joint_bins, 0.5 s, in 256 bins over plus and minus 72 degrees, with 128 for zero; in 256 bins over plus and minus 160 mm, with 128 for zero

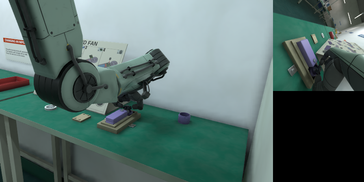R joints 2 9 88 43 -84 -115, 579 128 39, 45 11 -88, -25 97 -1, 22, tips 18 28 127, 23 85 129, 8 54 76, -13 52 68. Torso joints 751. Camera -90 -336 368, 80 51 -30, 55 -83 5

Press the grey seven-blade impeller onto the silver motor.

127 134 128 125 115 141 57 130 127 129 127 129 129 128 127 136 128 125 137 128
